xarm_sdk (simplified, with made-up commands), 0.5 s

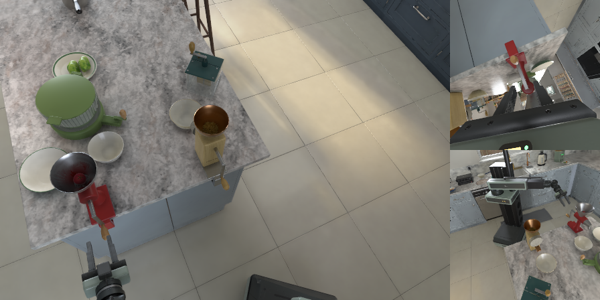R 143 821 155, 69 60 -41, -59 79 17, 43. Camera 52 508 1097, 47 3 -88, 24 -97 9
arm.set_servo_cartesian([143.0, 821.5, 154.9, 157.9, 63.6, -163.5])
arm.set_gripper_position(336)

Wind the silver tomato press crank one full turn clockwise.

arm.set_servo_cartesian([142.8, 821.7, 99.3, 157.0, 64.3, -164.3])
